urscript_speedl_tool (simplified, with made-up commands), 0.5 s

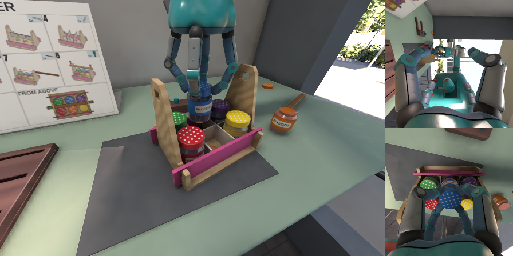R 12 80 217, 0 100 1, 97 0 -22, 35, tips 0 -23 122, 27 0 122, 0 25 121, -22 0 121. L -391 -29 81, 83 0 56, -39 -70 60, 91, tips 0 52 123, 52 0 123, 0 -52 123, -53 0 123. Base. Head -24 38. Camera 185, 0 62 79, 100 0 0

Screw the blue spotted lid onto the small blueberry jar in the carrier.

right: speedl(in_tool([-0.001, 0.001, 0.077, 0.00, 0.00, 0.00]), a=5)
right: rq_move(215)
right: set_thumb([0.000, 0.000, 0.000])
right: set_index([0.000, 0.000, 0.000])
right: set_middle([0.000, 0.000, 0.000])
right: set_ring([0.000, -0.001, 0.002])
left: speedl(in_tool([0.000, 0.000, 0.000, 0.00, 0.00, 0.00]), a=5)
left: rq_move(70)
left: set_thumb([0.000, 0.000, 0.000])
left: set_index([0.000, 0.000, 0.000])
left: set_middle([0.000, 0.000, 0.000])
left: set_ring([0.000, 0.000, 0.000])
set_base([0.000, 0.000, 0.000])
set_head([0.00, 0.00])
